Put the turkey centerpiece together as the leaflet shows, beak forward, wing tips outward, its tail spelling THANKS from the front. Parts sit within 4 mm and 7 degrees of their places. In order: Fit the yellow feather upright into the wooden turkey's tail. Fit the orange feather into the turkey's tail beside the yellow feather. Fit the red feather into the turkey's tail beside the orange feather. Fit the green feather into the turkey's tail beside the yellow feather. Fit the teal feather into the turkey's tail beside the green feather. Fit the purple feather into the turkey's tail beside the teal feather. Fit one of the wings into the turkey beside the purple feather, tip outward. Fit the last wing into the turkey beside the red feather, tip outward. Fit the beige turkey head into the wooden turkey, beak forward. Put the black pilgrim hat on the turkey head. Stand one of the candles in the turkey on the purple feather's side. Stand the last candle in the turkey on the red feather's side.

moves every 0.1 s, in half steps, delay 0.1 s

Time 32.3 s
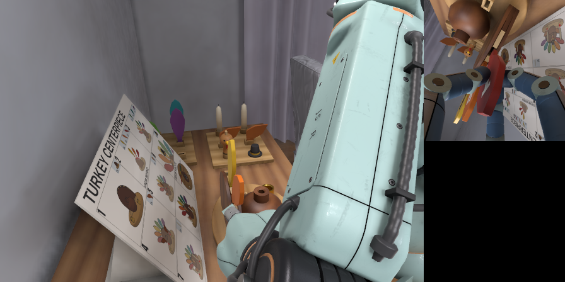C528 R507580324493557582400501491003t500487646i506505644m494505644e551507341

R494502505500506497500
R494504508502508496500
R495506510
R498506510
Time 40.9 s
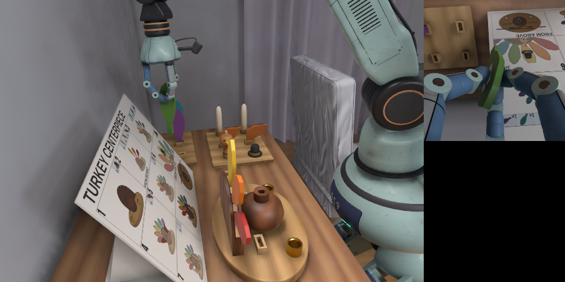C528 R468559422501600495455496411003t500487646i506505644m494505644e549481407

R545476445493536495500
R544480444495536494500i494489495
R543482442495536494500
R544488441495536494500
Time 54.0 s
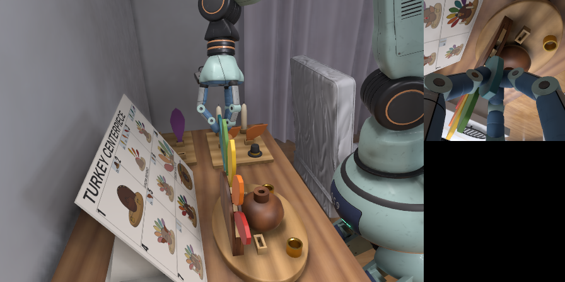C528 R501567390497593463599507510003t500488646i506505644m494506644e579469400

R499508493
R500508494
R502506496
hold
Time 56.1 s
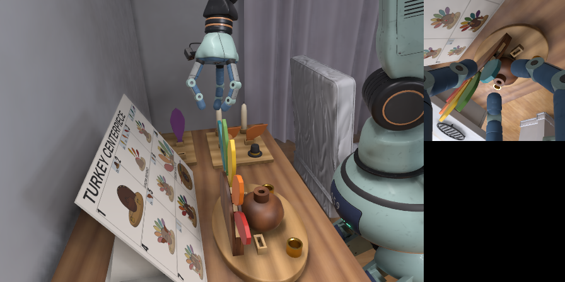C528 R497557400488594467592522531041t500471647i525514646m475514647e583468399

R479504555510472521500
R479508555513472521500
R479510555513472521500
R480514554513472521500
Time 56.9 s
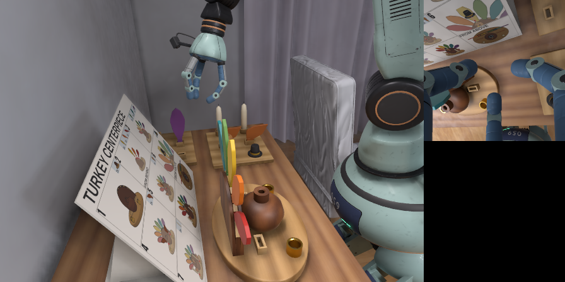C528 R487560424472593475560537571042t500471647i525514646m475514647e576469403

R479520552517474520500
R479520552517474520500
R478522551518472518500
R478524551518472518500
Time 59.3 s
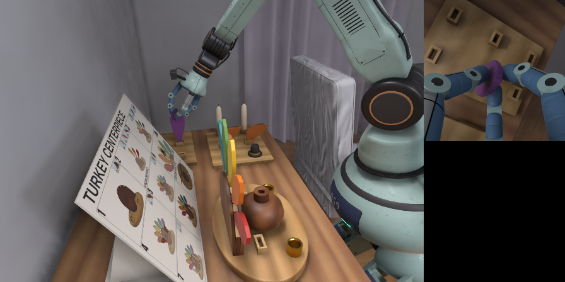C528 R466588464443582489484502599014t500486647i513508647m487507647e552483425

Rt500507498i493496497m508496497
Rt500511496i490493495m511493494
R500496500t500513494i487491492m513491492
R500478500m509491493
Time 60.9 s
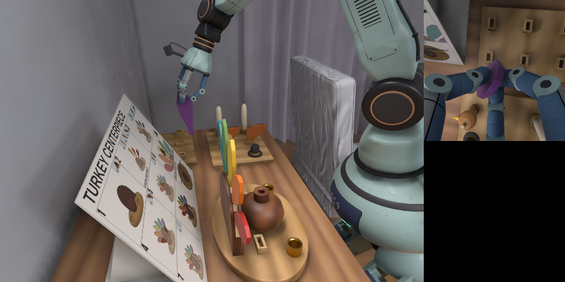C528 R475571450460589479526532591004t500488646i507506644m494505644e561476415

R521498461483526480500
R521500461483526480500
R521500461483526480500
R521502461483526480500
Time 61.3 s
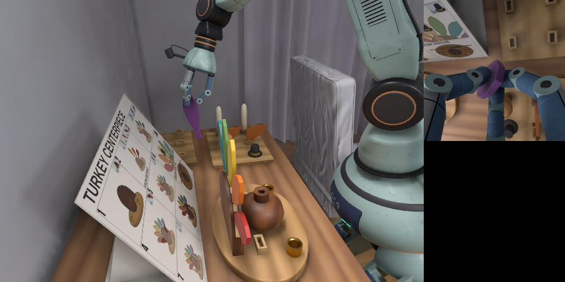C528 R480571441469592475548538580003t500488646i507506644m495506644e563474412

R520504459485526479500
R521506461486526478500
R521506461487526479500
R523506459487526479500
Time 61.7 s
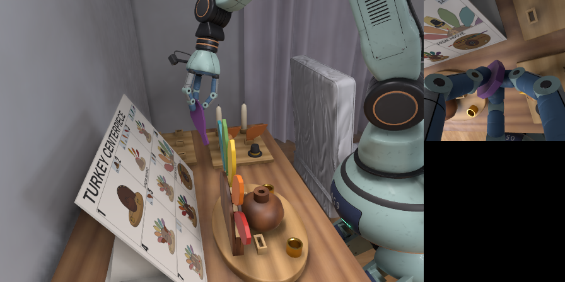C528 R485572432478593470568537564003t500488646i507506644m495506644e565473410

R521506461487526479500
R520508462489526478500
R520510462490526477500
R521510461490526477500
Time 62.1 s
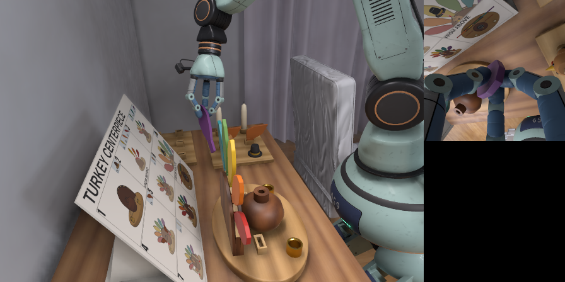C528 R490573424486593466584529545003t500488646i507506644m495506644e566473408

R521510461490526477500
R521510461490526477500
R519510460490526477500
R516508460492524478500
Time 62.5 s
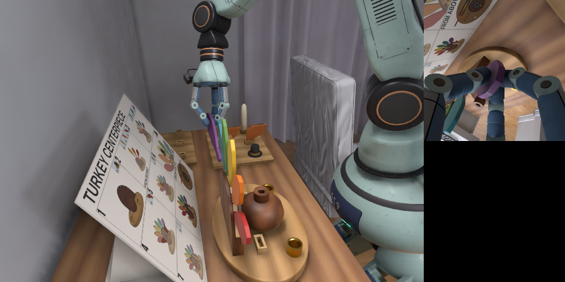C528 R495575415496592462596515525003t500488646i507506644m495506644e566473407

R513508463494520481500
R509504477498512489500
R503500492499504496500
R500500500
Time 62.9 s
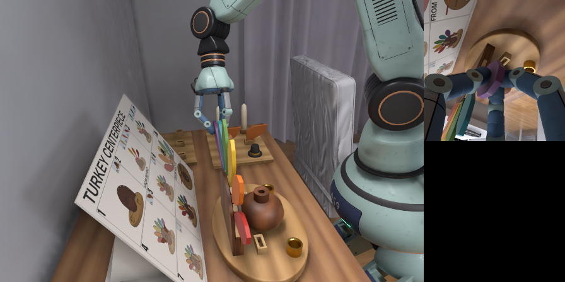C528 R498577407502591458599503511003t500488646i507506644m495506644e565473406

hold
hold
hold
R502500499498500501500
R505504496497500505500
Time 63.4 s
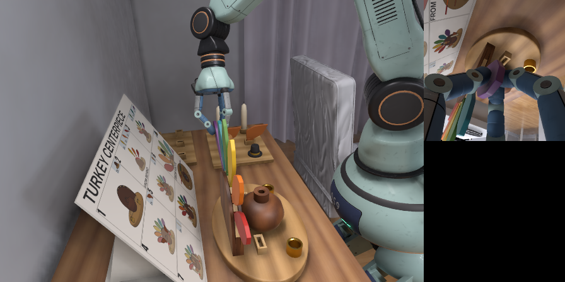C528 R498577407502591458599502511003t500488646i507506644m495506644e565473406

R506506492497500508500
R506506492498500507500
R503504492
R501504492
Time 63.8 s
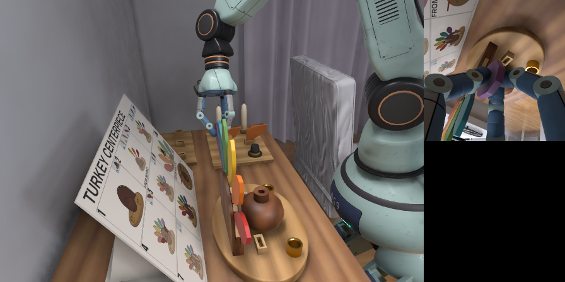C528 R500578406498590456599507510003t500488646i507506644m495506644e567472405

R499506490
R501506489
R502506490
R502506490
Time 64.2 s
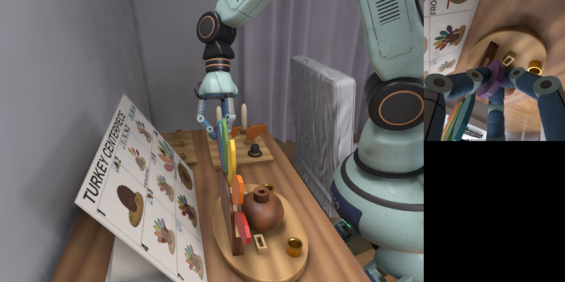C528 R500579404498590456599507510003t500488646i507506644m495506644e567472405

R501506492
R501506492
R502506490
R501506489
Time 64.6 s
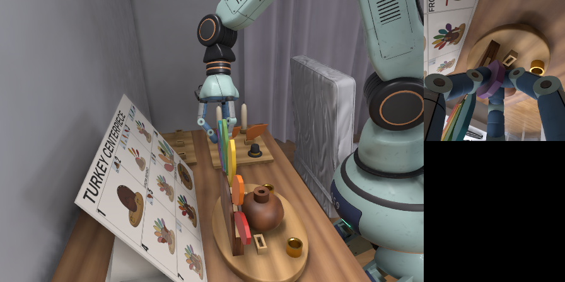C528 R500580402498590456599507510003t500488646i507506644m495506644e566472405

R501504489
R502506490
R501504492
R499502496
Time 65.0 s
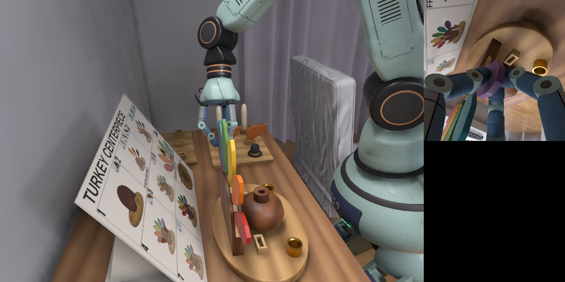C528 R500582399498590456599507511003t500488646i507506644m495506644e566472404

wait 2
Rt500511494i491493494
R502500499t500505497i496496497m505496497
Rt500499500i501500500m499500500
Rt500498500i502501500m498501500
Rt500496500i503502500m496502500
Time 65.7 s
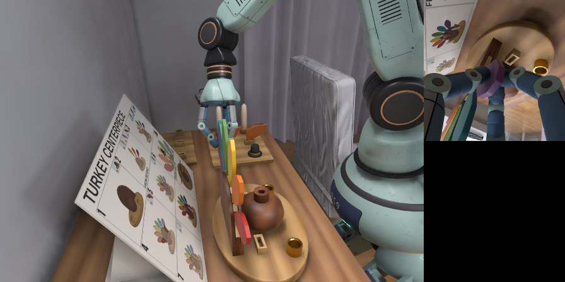C528 R500582399498590456599507510006t500486646i508506644m494506644e567472404

Rt500489500i511506501m487506501
R500496503t500484500i516508502m482509502
R500476513501498502500t500488500m485507502
R501456523503494503500t500495500
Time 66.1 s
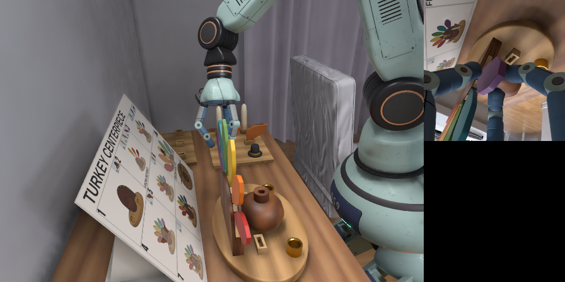C528 R500581399498590456599507511032t500473646i519512645m481512645e567472404

R506456532507484508500i504501501
R513466536512474514500
R520482541513470515500
R525496544515468514500
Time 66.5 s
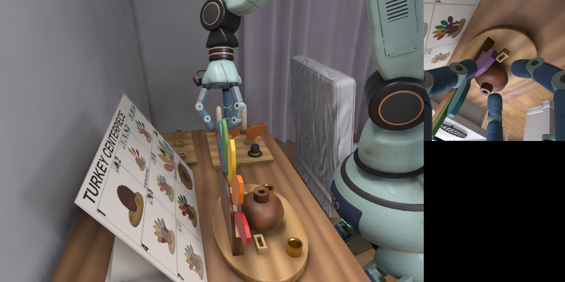C528 R502572407497592461596514525042t500471646i525514646m476515646e572470403

R526506546516468513500
R526514543515468511500
R525518542515468511500
R525518542516468510500
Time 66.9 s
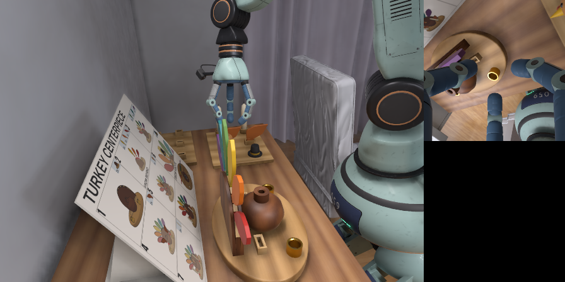C528 R508574417496595470585519549042t500471646i525514646m475515646e576469402

R528518542516468510500
R526518543516468510500
R525518542516468507500
R526518543516466507500
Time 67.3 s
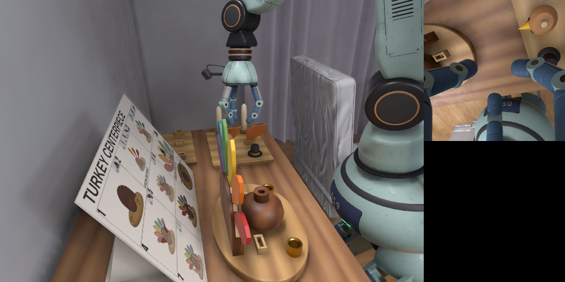C528 R513578427494598480569518570042t500471646i525514646m475515646e579469401

R525518542515466505500
R525516542517468504500
R525516542517468504500
R526516543517468504500
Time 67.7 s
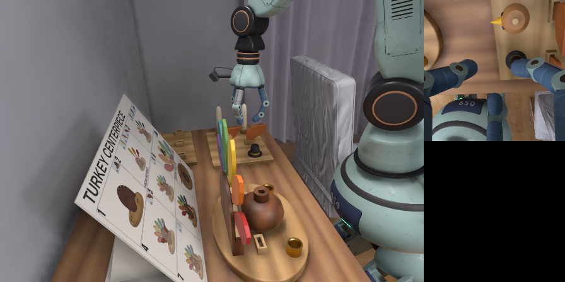C528 R519582436494599491548511587042t500471646i525514646m475515646e579468401

R525516544515468503500
R524518543517466501500
R524518543517466501500
R525518542516468500500
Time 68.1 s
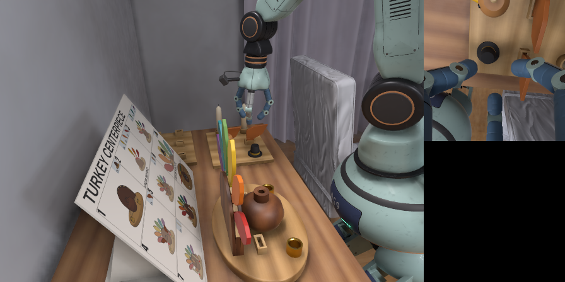C528 R524586446493600501524501597042t500471646i525514646m475515646e580468402

R524518543517468498500
R522522544517466498500
R518526543516468497500
R514526538514472498500
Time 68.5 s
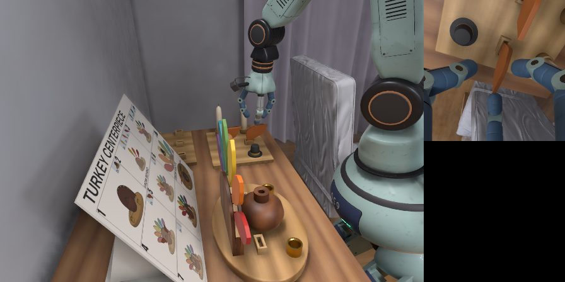C528 R529591456492599510499490599042t500471646i525514646m475515646e578469403

R508516522509484498500
hold
hold
hold
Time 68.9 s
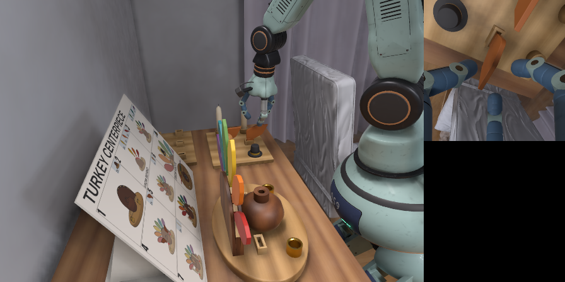C528 R531594460492599515489485598042t500471646i525514646m475515646e576469406

R497516503
R495532504501502502500
R494540502
R497538500
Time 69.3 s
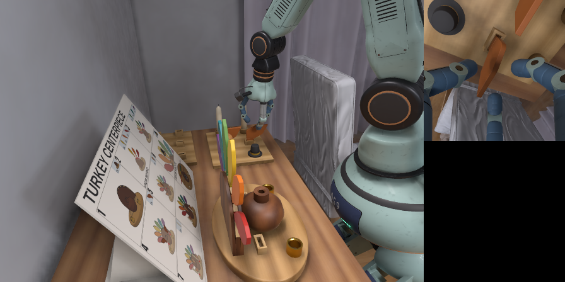C528 R530598461491598515490484598042t500471646i525514646m475515646e573470408

R500530497
R499520496
hold
R500502500
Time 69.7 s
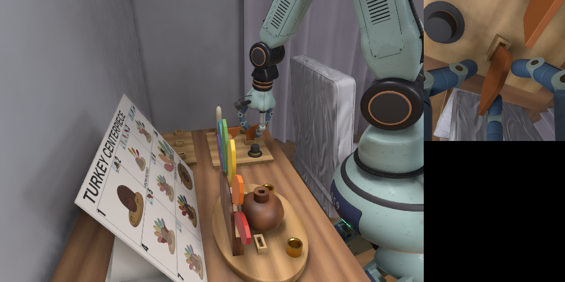C528 R530604460491598515490484598042t500471646i525514646m475515646e569472411

hold
hold
Rt500505501i496498500m503497500
Rt500506500
Rt500507499
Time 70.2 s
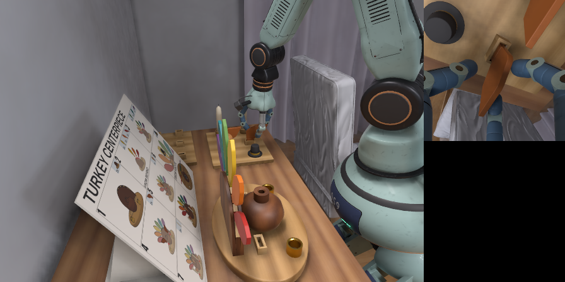C528 R530604460491598515490484598041t500472646i524514646m476515646e569472412

Rt500509498
Rt500508498
Rt500508499
Rt500508498
